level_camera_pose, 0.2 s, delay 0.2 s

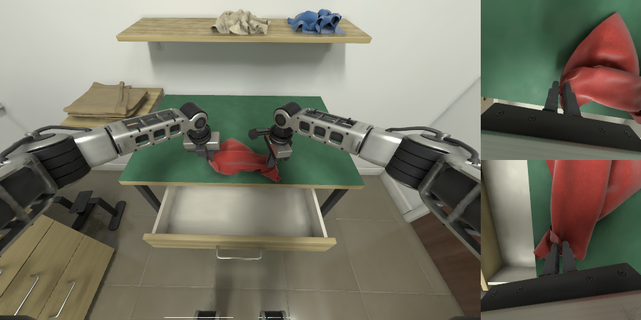R 108 502 410, -10 99 2, -23 -4 97, 8. L -116 498 427, 5 99 14, 100 -5 -1, 10. Base. Head 0 50. Camera 1349, 0 77 64, 100 0 0
R527626352490599502477496597008 L471625357505599514600495499010 B500500500 E500500

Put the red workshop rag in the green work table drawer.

R527624352490599503478495597003 L471624357505599515600495499006
